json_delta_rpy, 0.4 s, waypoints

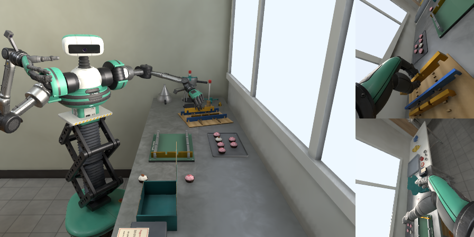R 425 -341 496, 68 73 -4, 66 -63 -40, 96, tips 15 -12 123, 21 106 124, 4 106 125, -13 107 122, -28 104 102. L 454 580 102, 42 16 -89, -80 53 -28, 5, tips 15 -35 124, 24 -54 125, 7 -56 125, -10 -42 56, -22 -42 51. Base. Camera 1518 -777 660, -64 69 -35, 73 68 0

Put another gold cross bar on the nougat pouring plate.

{"right": {"position": {"x": -0.3, "y": -0.2, "z": 0.4}, "rotation": {"roll": -0.1, "pitch": 0.0, "yaw": -0.2}}, "left": {"position": {"x": 32.1, "y": -93.1, "z": 0.0}, "rotation": {"roll": -0.9, "pitch": -0.9, "yaw": -3.0}, "grip": 0.00, "thumb": {"thumb_x": 1.5, "thumb_y": -17.6, "thumb_z": -6.0}, "index": {"index_x": -1.9, "index_y": 7.7, "index_z": -2.9}, "middle": {"middle_x": -1.2, "middle_y": 6.9, "middle_z": -2.8}, "ring": {"ring_x": 0.4, "ring_y": 1.2, "ring_z": 1.0}, "little": {"little_x": 1.1, "little_y": 1.8, "little_z": 1.3}}, "base": {"forward": -0.3, "left": 0.1, "turn_left": 0.0}}
